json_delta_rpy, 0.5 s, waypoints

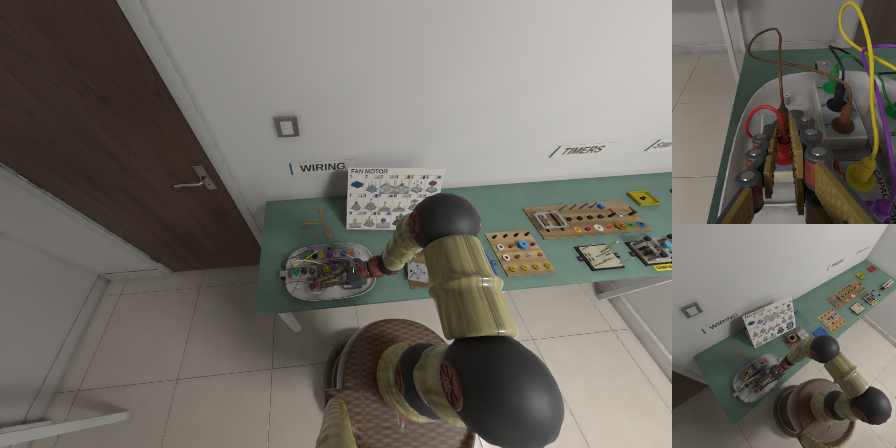R 346 232 68, -5 86 -50, 100 7 1, 10. Base. Camera 43 188 933, 56 -2 -83, -3 -100 0

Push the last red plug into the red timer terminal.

{"arm": {"position": {"x": 1.5, "y": 1.2, "z": 2.2}, "rotation": {"roll": -0.7, "pitch": -0.1, "yaw": -0.2}, "grip": 0.00}, "base": {"forward": 0.0, "left": 0.2, "turn_left": 0.0}}
